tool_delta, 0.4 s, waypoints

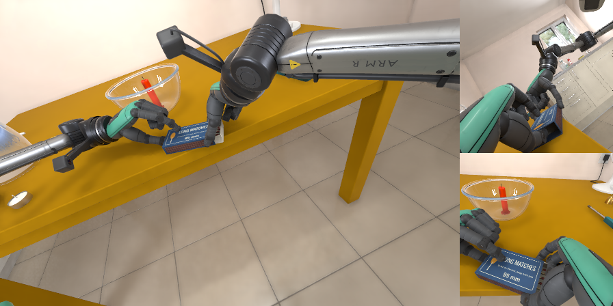R -102 224 337, -55 84 0, -2 -1 100, 39, tips 15 9 124, 15 81 125, 6 44 65, -9 41 58, -21 41 53. L -183 213 334, 79 62 0, -62 79 -2, 13, tips 15 -26 124, 15 -64 125, 6 -43 74, -10 -40 66, -22 -39 60. Camera 993, -16 66 73, 97 24 0

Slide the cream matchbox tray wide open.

R500500500500500500485t500515499i501486498m500501498r499501499l500501498 L501503501500500500487t500491499i500507499m500500495r500500495l501500497
